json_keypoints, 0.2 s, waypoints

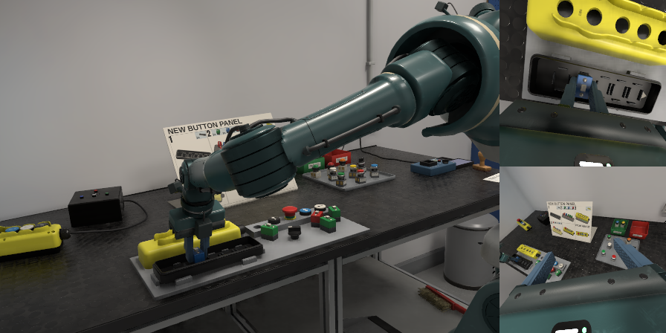R 428 -273 435, 82 35 -44, 39 -92 -1, 110. L 482 440 48, 29 -5 -95, -16 -99 0, 23. Base. Camera -307 857 459, 78 -58 -24, -60 -79 -7
{"right": {"points": [329.2, -315.7, 488.0, 402.8, -213.6, 435.2, 453.5, -333.3, 434.3]}, "left": {"points": [446.5, 446.0, 162.3, 478.5, 419.0, 47.8, 485.1, 461.4, 47.7]}, "base": [0.0, 0.0, 0.000]}

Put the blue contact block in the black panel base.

{"right": {"points": [329.1, -315.8, 487.8, 402.7, -213.6, 435.0, 453.3, -333.4, 434.1]}, "left": {"points": [446.0, 446.4, 159.1, 479.2, 424.3, 44.8, 484.3, 456.2, 44.7]}, "base": [0.1, 0.0, 0.000]}
